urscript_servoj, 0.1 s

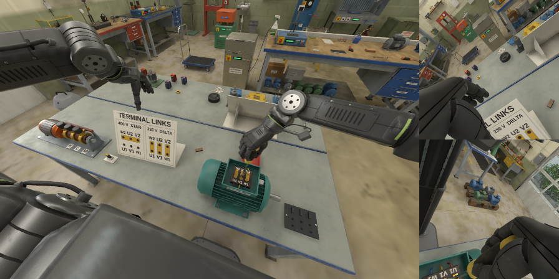R joints 97 29 -103 95 133 -68 -75, 424 -20 397, -3 -2 -100, -64 77 1, 19, tips 17 23 104, 17 52 105, 4 57 105, -11 46 100, -23 50 92. L joints 8 109 4 125 84 -64 53, 444 371 527, 0 0 -100, -98 -21 0, 81, tips 13 10 103, 18 -89 104, 3 -90 105, -11 -90 102, -24 -88 86. Torso joints 936. Base. Camera 127 28 802, 61 21 -77, 33 -94 0
servoj([1.6917, 0.5024, -1.8046, 1.6591, 2.3136, -1.1860, -1.3098]) # right
rq_move(194) # right
set_thumb([0.017, 0.023, 0.104]) # right
set_index([0.017, 0.052, 0.105]) # right
set_middle([0.004, 0.057, 0.105]) # right
set_ring([-0.011, 0.046, 0.100]) # right
set_little([-0.023, 0.050, 0.092]) # right
servoj([0.1362, 1.9050, 0.0630, 2.1736, 1.4583, -1.1147, 0.9205]) # left
rq_move(0) # left
set_thumb([0.013, 0.010, 0.103]) # left
set_index([0.018, -0.089, 0.104]) # left
set_middle([0.003, -0.090, 0.105]) # left
set_ring([-0.011, -0.090, 0.102]) # left
set_little([-0.024, -0.088, 0.086]) # left
set_torso([0.936])
set_base([0.000, 0.000, 0.0000])

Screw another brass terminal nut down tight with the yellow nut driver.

servoj([1.7342, 0.5869, -1.8630, 1.7975, 2.2336, -0.9461, -1.0002]) # right
rq_move(243) # right
set_thumb([0.016, 0.049, 0.094]) # right
set_index([0.017, 0.042, 0.102]) # right
set_middle([0.005, 0.043, 0.100]) # right
set_ring([-0.010, 0.043, 0.099]) # right
servoj([0.1349, 1.9066, 0.0649, 2.1756, 1.4580, -1.1148, 0.9232]) # left
